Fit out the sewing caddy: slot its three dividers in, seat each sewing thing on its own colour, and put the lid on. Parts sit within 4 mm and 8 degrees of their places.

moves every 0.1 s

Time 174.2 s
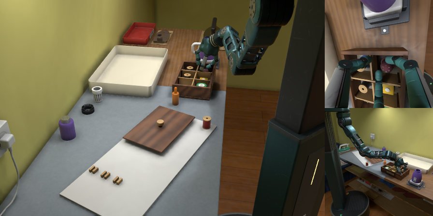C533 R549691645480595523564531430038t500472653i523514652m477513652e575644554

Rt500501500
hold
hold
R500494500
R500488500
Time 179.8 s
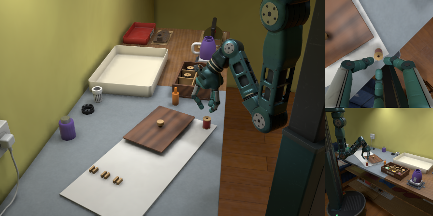C533 R542680535500600500600500496028t500477652i519511652m480511653e586662488

R500512500
R500511500
R500507501
hold
hold
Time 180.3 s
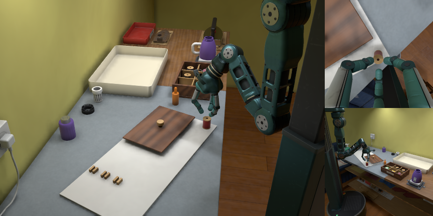C533 R543685535500600500600500496028t500477652i519511652m480511653e588662485

hold
R500506498
R500513497
R500514498
R500510499
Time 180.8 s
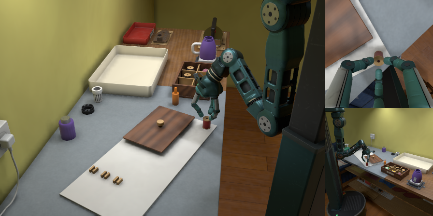C533 R543688534500600500600500496028t500477652i519511652m480511653e589661483

R500506500
R500502500
hold
hold
Rt500505500i496498500m505497500
hold
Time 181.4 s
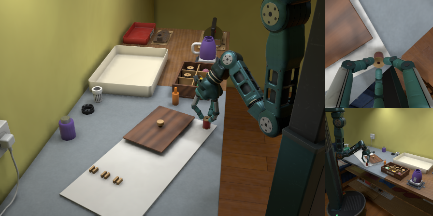C533 R543690534500600500600500496024t500480652i518510653m482510653e590661482

Rt500505500i496497500m505497500
Rt500505500i499500500m505497500
Rt500502499i496498498m504498498
Rt500507497i490494496m510494495
R500496500t500507497i489494496m510494495
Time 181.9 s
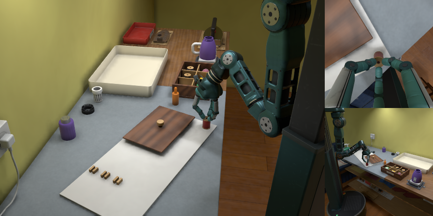C533 R543690534500600500600500496016t500484652i515509652m487508652e590661482

R500487500t500507497i490494495m510494495
R497477505t500508496i489493494m511494494
R493468512t500509496i488493493m512493493
R488468523i487492493m513493493
R483477536500500500500
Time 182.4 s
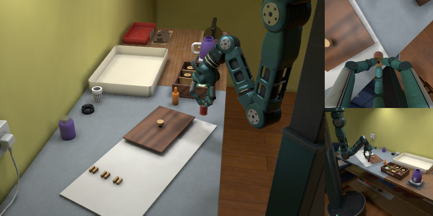C533 R540677539500600500600500496016t500484652i515508653m487508652e582662494

R480486545500501500500
R481492548
R483496548
R485499549
R487500550
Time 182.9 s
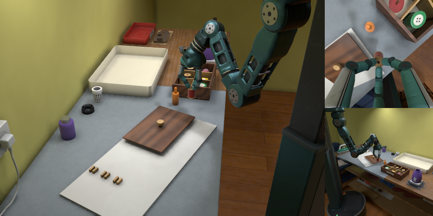C533 R529673568500600499600500495016t500484652i515508653m487508652e571656518

R489500552
R491500552501501501500
R493500552
R495500550
R497500548
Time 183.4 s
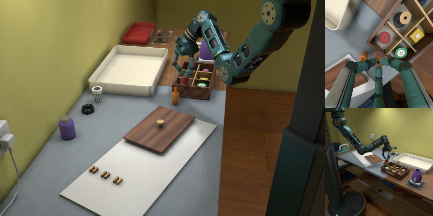C533 R525673596500600499600500494016t500484652i515508653m487508652e565645538

R499501540
R500504528501501500500
R500504516
hold
hold
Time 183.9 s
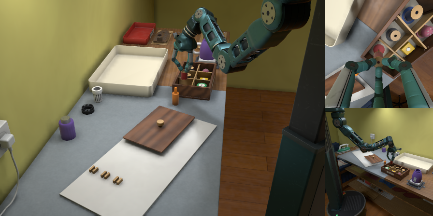C533 R524674607500600500600500493016t500484652i515508653m487508652e564638547

hold
R500501500
R500502500
R501508500501500499500
R501514500
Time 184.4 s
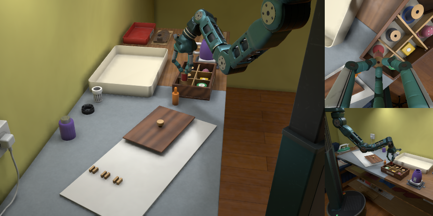C533 R525677607501600501600499494016t500484652i515508653m487508652e564639546

R500518500501500499500
R500519500
R500520500
R500519500
R500516500
